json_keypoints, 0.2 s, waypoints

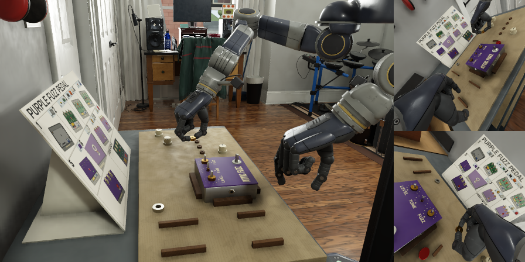R 543 -103 89, -2 -2 -100, 93 36 -3, 5, tips 18 33 106, 18 60 108, 6 45 62, -10 42 56, -22 41 51. L 397 225 131, 2 -1 -100, -91 42 -2, 28, tips 15 -17 124, 15 -76 125, 6 -43 74, -10 -40 66, -21 -39 59. Base. Camera 669 680 405, -17 -93 -34, -99 17 1
{"right": {"points": [545.8, -100.8, 208.8, 531.3, -107.6, 89.2, 554.5, -98.6, 88.5], "thumb": [17.7, 32.6, 106.2], "index": [18.0, 60.1, 108.0], "middle": [6.2, 45.0, 62.3], "ring": [-10.3, 42.1, 56.3], "little": [-21.6, 41.1, 51.3]}, "left": {"points": [395.1, 226.8, 251.2, 375.7, 235.2, 130.7, 419.0, 215.5, 131.8], "thumb": [14.9, -17.2, 124.2], "index": [14.8, -76.2, 125.5], "middle": [6.5, -43.3, 74.4], "ring": [-9.6, -39.9, 65.9], "little": [-21.2, -38.7, 59.2]}, "base": [0.0, 0.0, 0.000]}

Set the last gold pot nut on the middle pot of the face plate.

{"right": {"points": [537.9, -44.4, 208.2, 527.9, -52.2, 88.5, 543.6, -39.8, 88.0], "thumb": [18.5, 39.1, 102.9], "index": [19.2, 52.9, 104.6], "middle": [6.2, 45.1, 62.2], "ring": [-10.5, 42.4, 56.1], "little": [-21.1, 40.8, 52.0]}, "left": {"points": [395.1, 226.9, 251.3, 375.8, 235.3, 130.8, 418.9, 215.6, 131.9], "thumb": [15.0, -17.8, 124.4], "middle": [6.5, -43.3, 74.6], "ring": [-9.7, -39.8, 65.8], "little": [-21.0, -38.7, 59.3]}, "base": [-0.1, 0.0, 0.000]}
